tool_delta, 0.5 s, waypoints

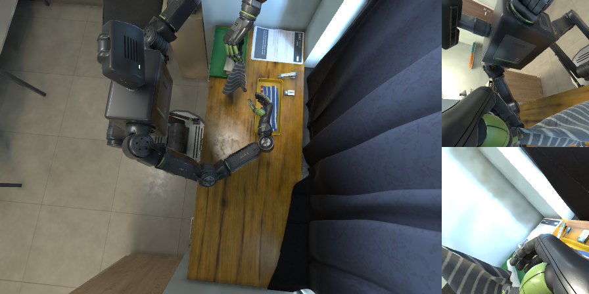R 149 944 417, -65 10 76, 76 0 65, 30, tips 15 24 125, 21 69 126, 4 69 125, -12 70 122, -28 73 110. L 61 756 502, 22 86 -45, 90 0 44, 0, tips 12 -39 125, 19 -48 125, 5 -49 125, -13 -47 122, -28 -49 109. Base. Camera 1922, 0 98 20, 100 0 0

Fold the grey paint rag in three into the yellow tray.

R497498544500500501499t500500500i500500500m500500500r500500500l500501500 L500500500500500500500t506474490i500511495m500506497r500499500 B500500500
